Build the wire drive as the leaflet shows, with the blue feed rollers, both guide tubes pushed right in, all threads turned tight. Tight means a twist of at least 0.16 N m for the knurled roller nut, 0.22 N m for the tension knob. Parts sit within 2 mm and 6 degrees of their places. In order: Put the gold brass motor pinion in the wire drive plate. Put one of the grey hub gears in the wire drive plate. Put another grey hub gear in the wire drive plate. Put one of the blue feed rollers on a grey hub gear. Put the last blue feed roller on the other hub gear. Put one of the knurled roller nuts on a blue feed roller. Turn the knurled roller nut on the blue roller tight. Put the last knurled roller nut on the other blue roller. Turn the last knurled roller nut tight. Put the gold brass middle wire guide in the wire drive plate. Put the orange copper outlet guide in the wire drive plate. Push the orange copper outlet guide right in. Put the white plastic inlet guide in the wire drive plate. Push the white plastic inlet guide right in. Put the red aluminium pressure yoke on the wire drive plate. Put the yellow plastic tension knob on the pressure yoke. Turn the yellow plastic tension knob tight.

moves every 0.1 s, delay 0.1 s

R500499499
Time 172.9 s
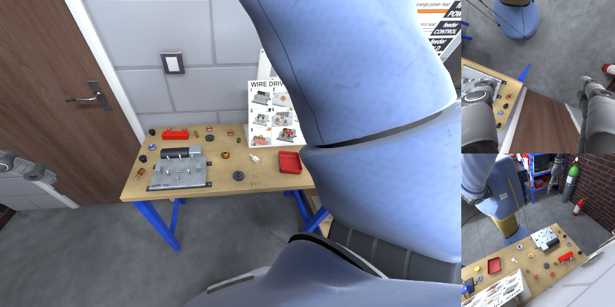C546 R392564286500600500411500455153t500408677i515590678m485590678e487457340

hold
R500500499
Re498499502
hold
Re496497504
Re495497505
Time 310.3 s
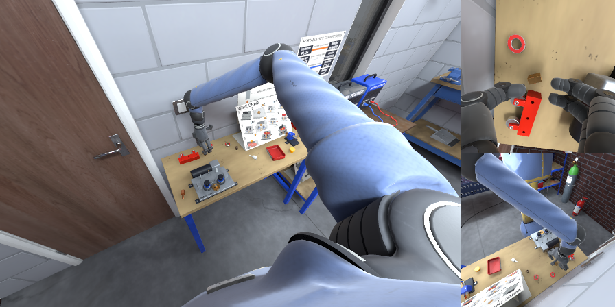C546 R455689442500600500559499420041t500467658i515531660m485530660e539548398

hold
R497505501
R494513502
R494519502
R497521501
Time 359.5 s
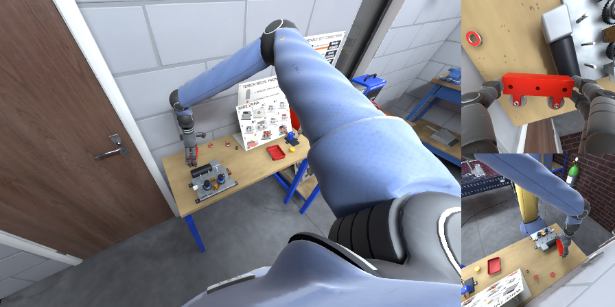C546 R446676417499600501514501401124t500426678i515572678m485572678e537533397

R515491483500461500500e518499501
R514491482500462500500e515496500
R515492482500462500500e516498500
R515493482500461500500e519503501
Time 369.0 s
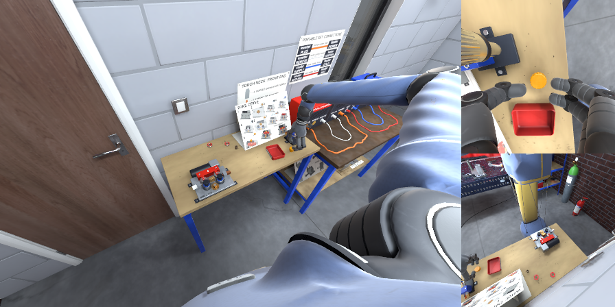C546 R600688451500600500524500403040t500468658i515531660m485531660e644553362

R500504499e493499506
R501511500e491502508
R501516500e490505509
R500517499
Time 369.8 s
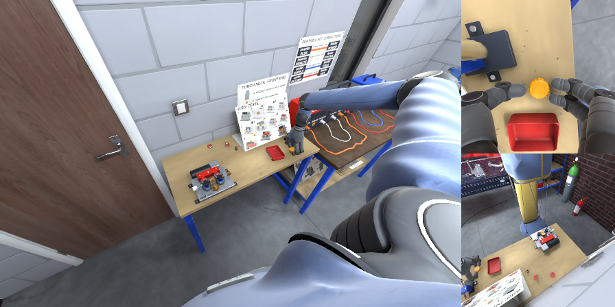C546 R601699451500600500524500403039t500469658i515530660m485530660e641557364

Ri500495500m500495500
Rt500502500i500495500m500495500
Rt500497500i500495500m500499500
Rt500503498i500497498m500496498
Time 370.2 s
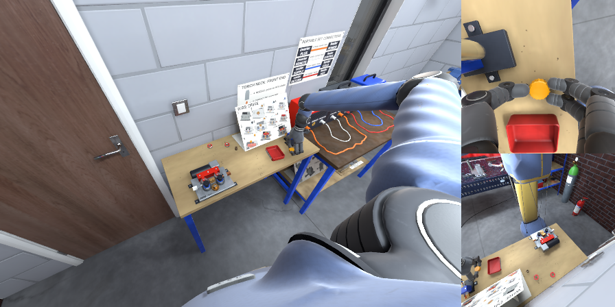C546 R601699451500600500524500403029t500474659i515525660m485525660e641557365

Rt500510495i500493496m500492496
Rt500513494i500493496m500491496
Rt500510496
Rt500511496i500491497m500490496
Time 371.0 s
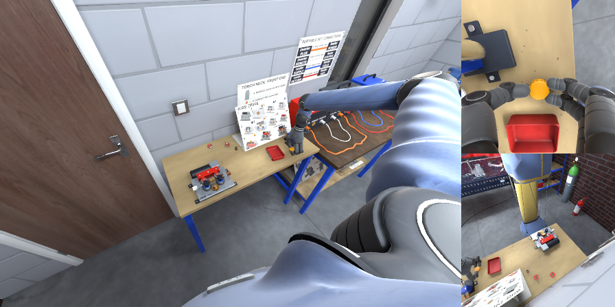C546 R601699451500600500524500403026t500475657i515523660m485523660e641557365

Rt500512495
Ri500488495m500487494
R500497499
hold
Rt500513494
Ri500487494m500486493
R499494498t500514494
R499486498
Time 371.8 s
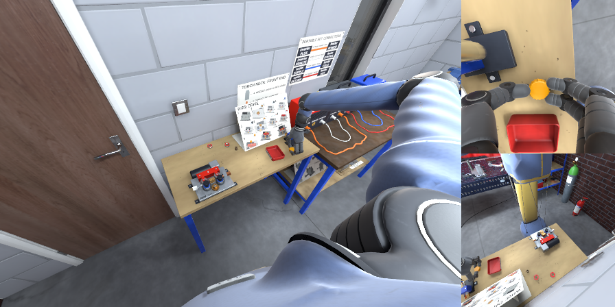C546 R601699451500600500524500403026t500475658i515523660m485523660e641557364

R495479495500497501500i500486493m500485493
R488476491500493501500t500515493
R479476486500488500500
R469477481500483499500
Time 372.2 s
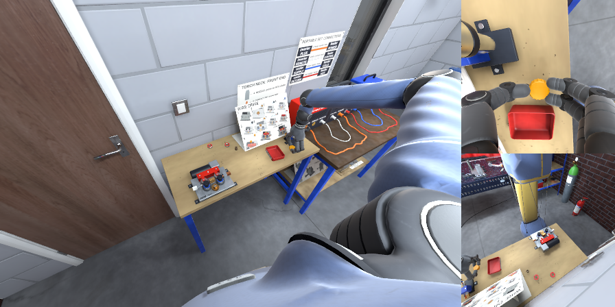C546 R599692449499600501528501404026t500475658i515523660m485523660e644555362

R461479477499479499500e495491504
R455482477499476500500e493492507
R452486477499473500500e487493511
R450490478499472500500e484495514
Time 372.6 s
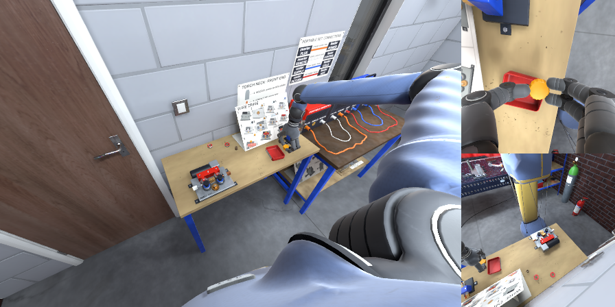C546 R583683441500600501555501417026t500475658i515523660m485523660e644550362

R449493480499472500500e482496516
R449494480499471501500e479496517
R448494480499471501500e478493518
R449493480500472500500e475494519
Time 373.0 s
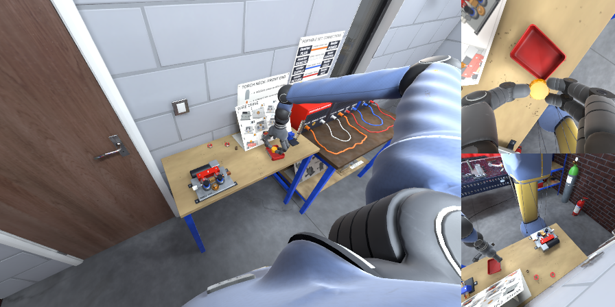C546 R562680432500600501585500447026t500475658i515523660m485523660e637547368

R449493479500473500500e473494519
R449495479499472500500
R449493479499472501500
R450493479500472501500
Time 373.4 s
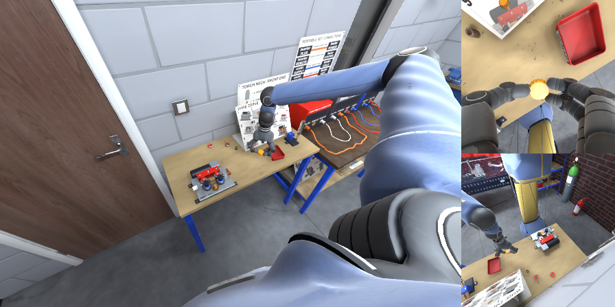C546 R538678423501600500600499492026t500475658i515523660m485523660e622544378

R450494479500472500500e466494519
R449495479499472500500e461492520
R448494480499472500500e460493519
R449495480500472501500e460495517
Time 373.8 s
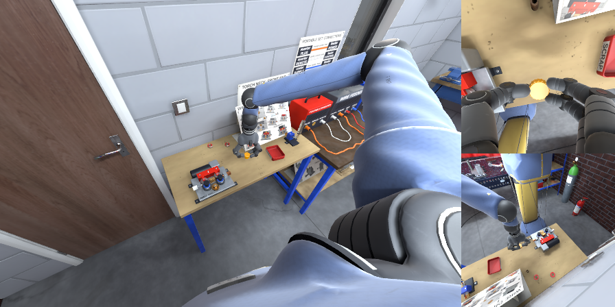C546 R519677415500600501596499528026t500475658i515523660m485523660e610541384

R449494480500472501500
R449495479500472500500
R449495479500473500500
R449495479499472501500e453496512
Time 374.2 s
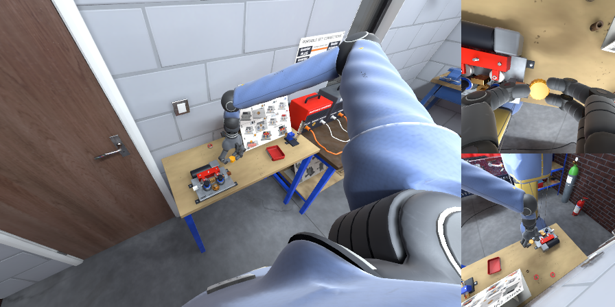C546 R498676407500600501576499565026t500475658i515523660m485523660e592539391

R451496480499473501500e455495510
R455496482500475500500e456496508
R461499483500478500500e462499506
R468503486500482501500t500514494m500485492e468501504
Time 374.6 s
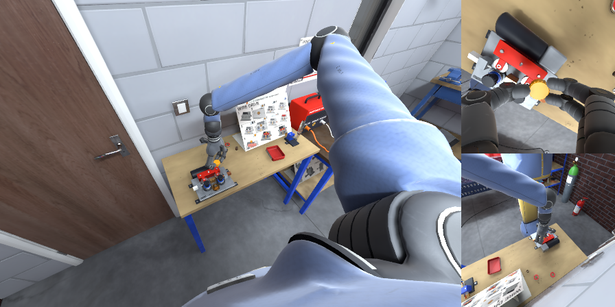C546 R477674399500600500545500589026t500475658i515523660m485523660e572536396

R478506490500488501500e478505503
R487508494500493501500
R495507497
hold
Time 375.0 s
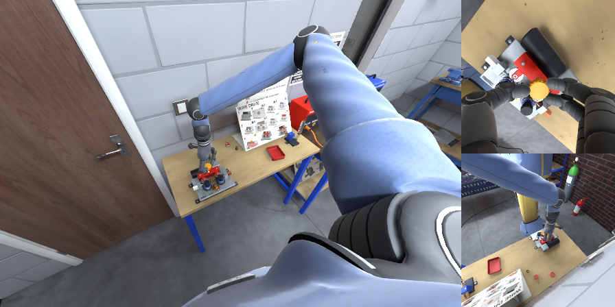C546 R468677395500600500527500596026t500475658i515523660m485523660e562537397

hold
hold
hold
R499500498
R499502498
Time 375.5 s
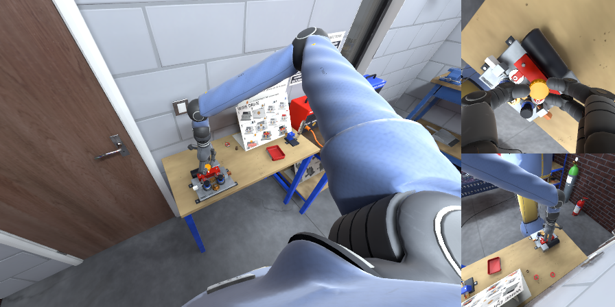C546 R467678394499600500526500596026t500475658i515523660m485523660e561538398

R500503498
R500503499
R500503499
R500504498
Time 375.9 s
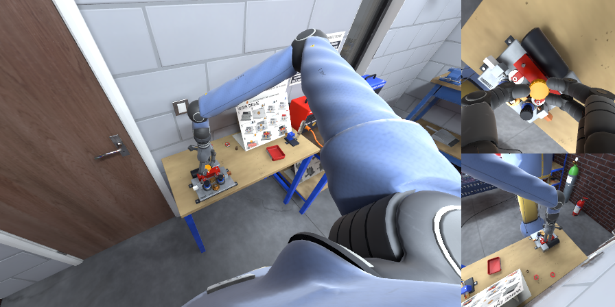C546 R467680394499600500526500596026t500475658i515523660m485523660e561539398

R499504498
R499504499
R499505498
R499505498
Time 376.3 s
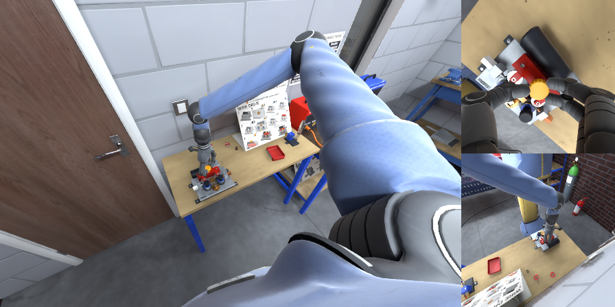C546 R467681395500600500526500596026t500475658i515523660m485523660e560540398

hold
hold
R498499498500514500500
R498499498500529500500
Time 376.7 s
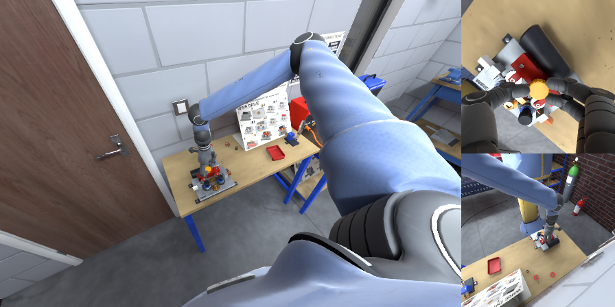C546 R467683394500600501526500596026t500475658i515523660m485523660e560541398

R498499499500540500500
R498499499500546500500e504515500
R498499498500548500500
R498499498500549501500e506514500
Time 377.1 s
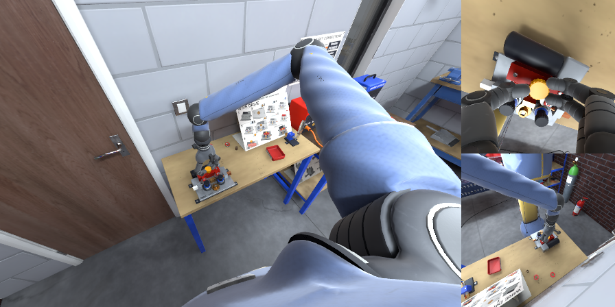C546 R467682394500600501571499570026t500475658i515523660m485523660e562544398

R498499499500550501500
R498500498500550501500
R498499498500550501500
R498499498500549501500e506514500
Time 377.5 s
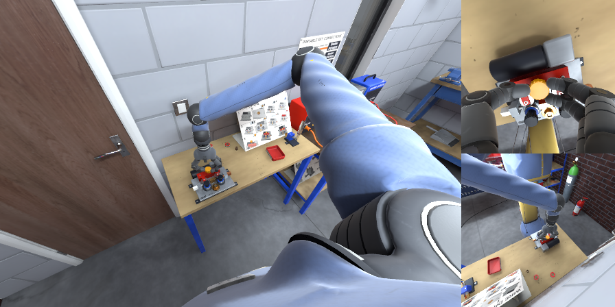C546 R467683395500600501600500505026t500475658i515523660m485523660e564551398

R498500498500549501500
R498500498500550501500
R498499498501550500500e506514499
R498500498501550500500
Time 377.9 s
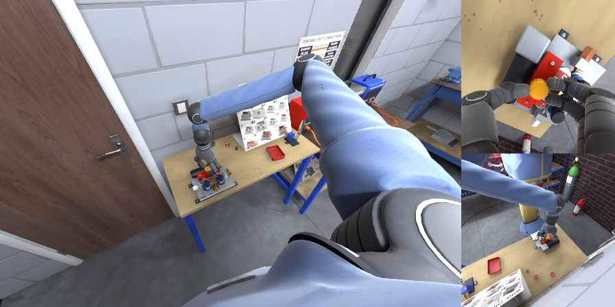C546 R467683395500600500578500438026t500475658i515523660m485523660e566556398

R498500498501549500500e505512499
R498499498501549501500
R498499498501550501500e504510499
R498500498501550500500
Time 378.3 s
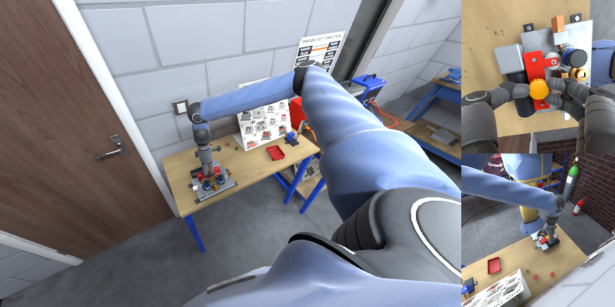C546 R467683395500600500518500402026t500475658i515523660m485523660e568560397

R498500498501549500500
R498499498501549500500
R498500498501550500500e501510499
R498500498501550500500
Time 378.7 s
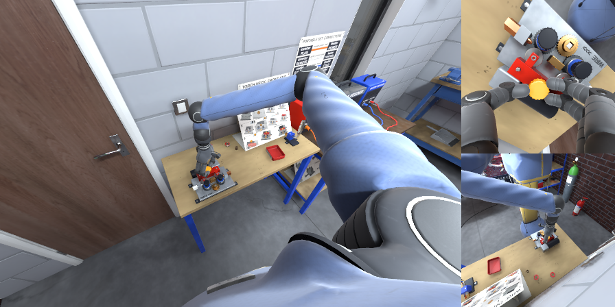C546 R467683395500600500440500420026t500474658i515523660m485523660e570565397

R498499498501550500500
R498499498501550499500
R498500498501550499500
R498500498500549500500e501510498
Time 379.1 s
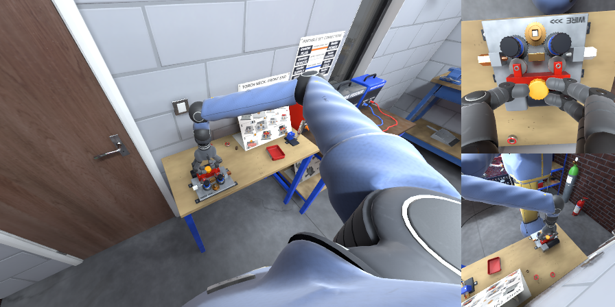C546 R467683395500600500402500480026t500474658i515522659m485522660e571570396

R499499498500549500500
R498500498501549499500
R498500498501550499500e500510499
R498500498500547500500t500509497i500492497m500492497e497498501
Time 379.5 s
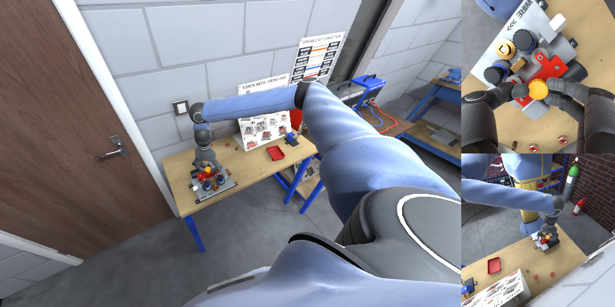C546 R467684395500600500409500542026t500474658i515522659m485522659e572573396

R498500497500541500500t500501500i500499500m500499500e496483503
R498500498500530499500t500498500i500501500m500501500e493477504
R498500498500515499500t500497500i500503500m500503500
Rt500496500i500504500m500504500
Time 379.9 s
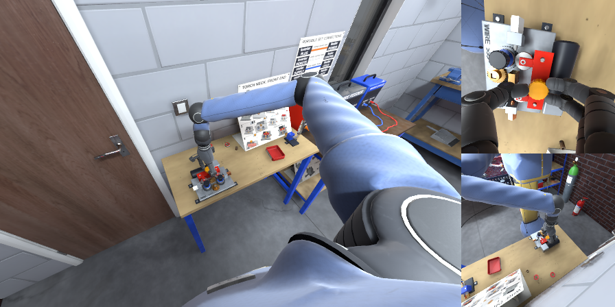C546 R467683395500600501447499585028t500473658i515523660m485523660e570568397

Ri500504500m500504500
hold
Rt500501500i500503500m500503500
Rt500501500m500502500
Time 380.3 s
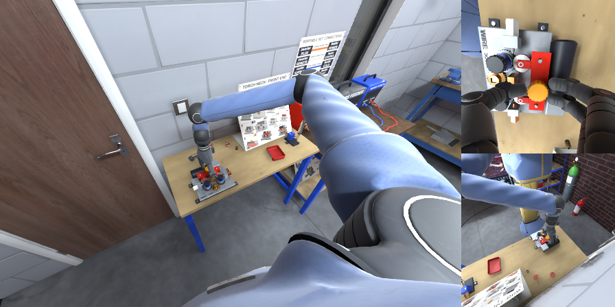C546 R467683394500600500451500587036t500469658i515527660m485528660e570567397

hold
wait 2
R499497499500486500500e497481502
R499495499500471500500e493472503
R499495499500460500500e494479502
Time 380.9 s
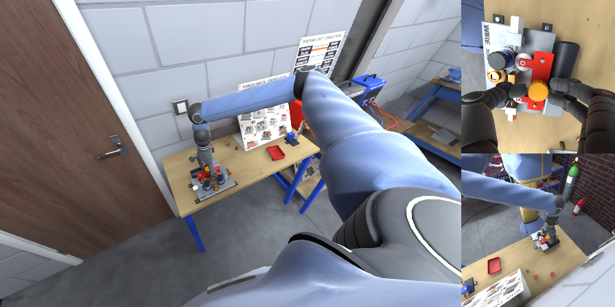C546 R467683394500600501439500579037t500470658i515529660m485529660e569564397

R500498498499454500500e497489501
R500498499499452500500
R500498499500452500500
R500498499500452500500e497491501
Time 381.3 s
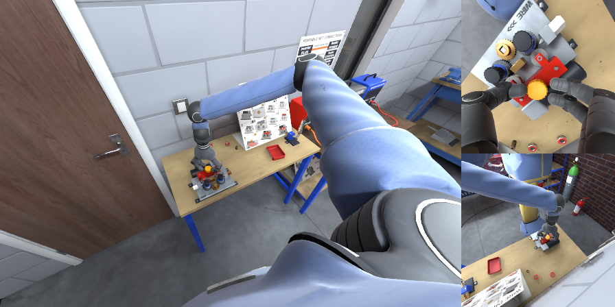C546 R467681394500600500401500515037t500470658i515529660m485529660e567554398

R500498499500452500500
R499498499500452500500
R499499498500453500500
R499499499500455500500
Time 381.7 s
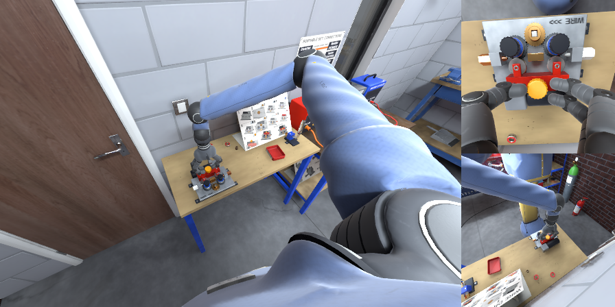C546 R467682394500600500415500447037t500469658i515529660m485529660e565551398

R499499499500455500500
R499498499500453500500
R500498499500451499500e493491500
R500499499500450499500
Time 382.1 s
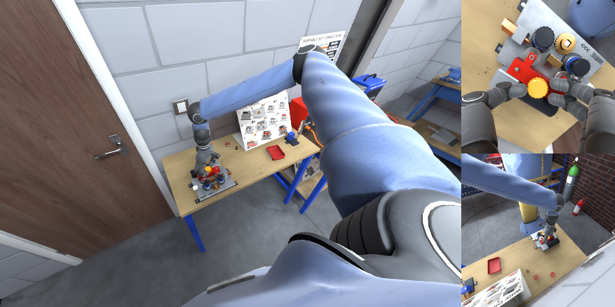C546 R467681395500600500469500405037t500470658i515529660m485529660e563547398

R499498499500449500500e493488500
R499498499500449500500
R500498499500450500500e494487500
R500500498500450500500
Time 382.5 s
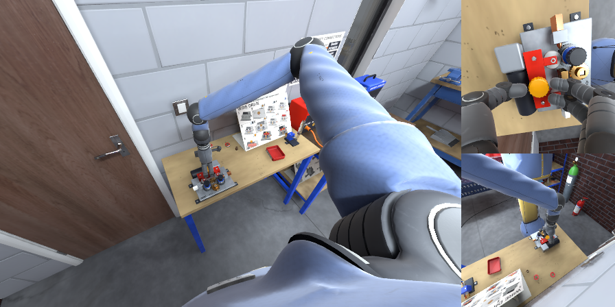C546 R467683395500600501534500406037t500470658i515529660m485529660e561544398

R499498499500450500500e492485499
R500499498499450500500
R499497499499450500500
R499498499500450500500e491486499
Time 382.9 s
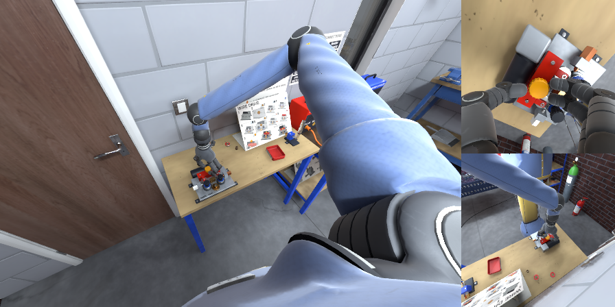C546 R467682394500600500589500454037t500470658i515529660m485529660e558537398

R500499498500450500500
R500498498500450500500
R499498499500449500500
R500498499500449500500e490487498
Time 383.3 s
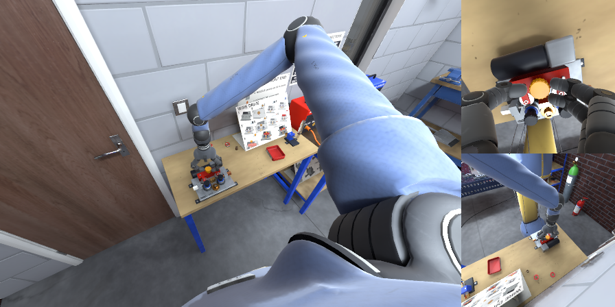C546 R467683395500600500593500536037t500470658i515529660m485529660e553530397

R500499498500451500500t500506500i500495500m500495500
R500498498500457500500e504506501
R499499498500466500500e516523504
R500499499500481500500t500498500i500495500m500501500
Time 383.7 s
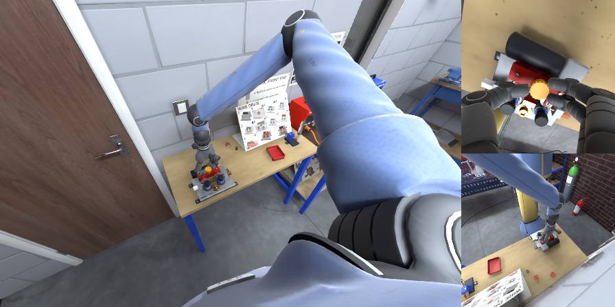C546 R467683395500600501559499581029t500474659i515525660m485526660e552528397

Rt500500499i500498499m500497499
Rt500508496i500494498m500492497
Rt500511495i500493497m500490496
Ri500493497
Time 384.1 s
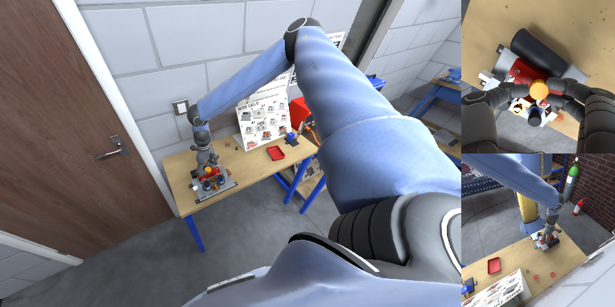C546 R467683394500600501550499587027t500474658i515523659m485525660e554532397

Rt500512495i500490497m500488496
R500499498500509500500t500514494i500489496m500487495e512520502
R500499499500523500500t500510496i500492497m500489496e519529503
R500499499499536500500t500510495i500490496m500488495
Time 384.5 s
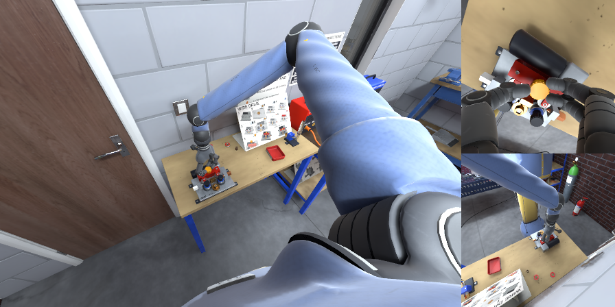C546 R467683395500600501557499582026t500476658i515523660m485525660e556534398

R500499498500545500500t500512494i500489495m500487494
R500499498500550500500t500515492i500487494m500485493
R499499498500551500500e508517500
R499499497500551500500
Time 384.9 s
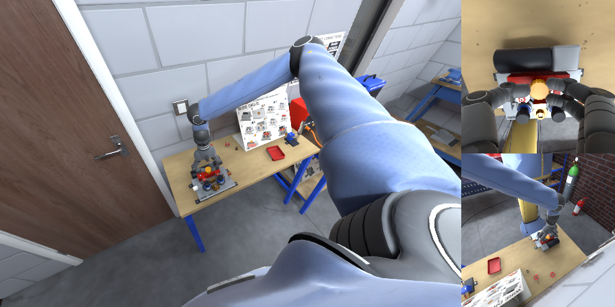C546 R467683395500600500596500529026t500476658i515523660m485525660e561543398

R499499497501551501500e507515500
R499499497501551501500
R499500496500549500500
R499499496500547500500
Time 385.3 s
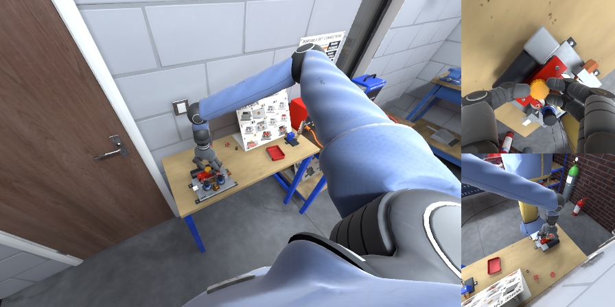C546 R467683395500600501590500457026t500476658i515523660m485525660e563548398

R498499496501546501500
R498499496501548501500
R498500496501550501500e501502501
R497500496500550500500
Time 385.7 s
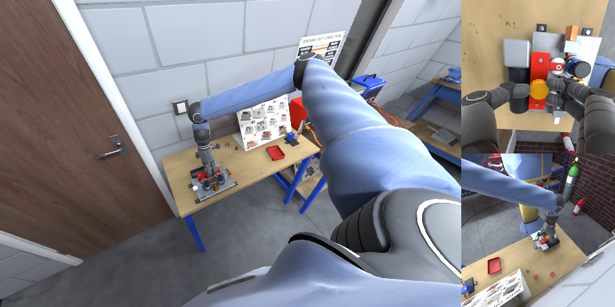C546 R467683395500600500541500409026t500475658i515523660m485524660e566554397

R497499497500549500500
R497499497501549500500
R497499497501549500500e501510500
R496499498501549500500
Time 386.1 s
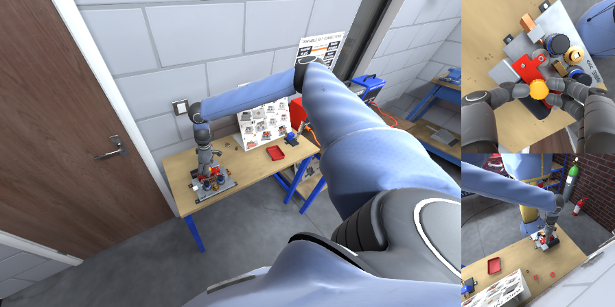C546 R467683395500600500470500404026t500475658i515522660m485524660e567557398

R496499498501549500500
R496499498501549500500
R496499499501549500500e501511499
R496499499501548500500e501509499
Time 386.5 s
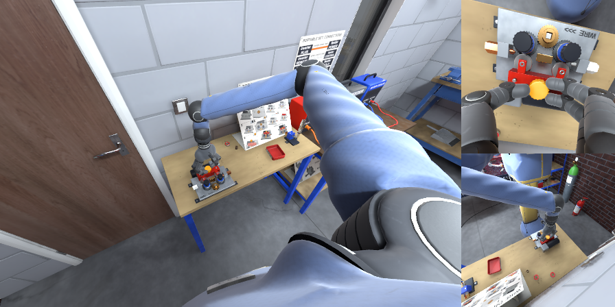C546 R467681395500600500415500447026t500475658i515522660m485524660e569559397

R496500499501549500500e501510499
R497499499500549500500e501511499
R497499500500548500500
R497499500501549499500
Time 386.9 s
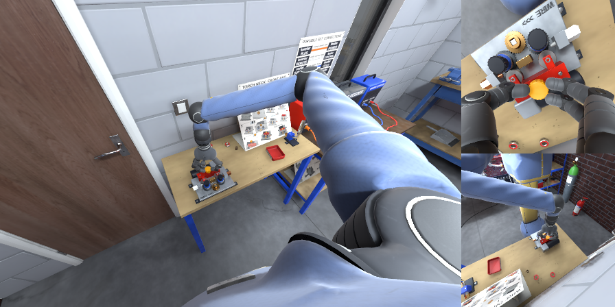C546 R467683394500600500401500516026t500474658i515522660m485523660e570564397

R498499500501549499500
R498499500500547500500t500509497i500494497m500492497e499501500
R498499500500541500500t500501500i500499500m500499500e496482502
R498499499500530500500t500499500i500501500m500501500e493475503
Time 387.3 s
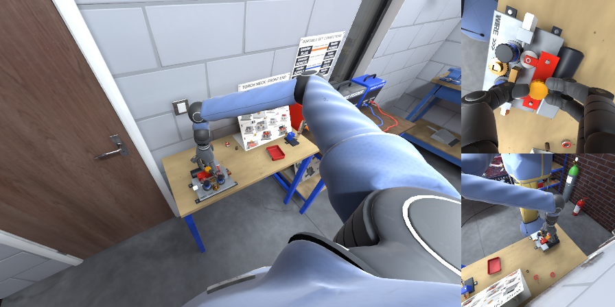C546 R467683394500600500434500575026t500474658i515522660m485524660e570568397

R499500499500515500500t500497500i500503500m500503500
R499500499500505500500t500497500i500504500m500504500
Rt500497500i500504500m500504500
Rt500497500i500503500
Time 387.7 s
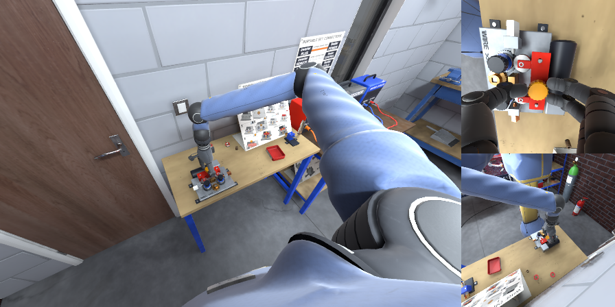C546 R467683394500600500451500587033t500471658i515524660m485527660e569561397

hold
Rt500501500i500503500
Rt500501500
hold
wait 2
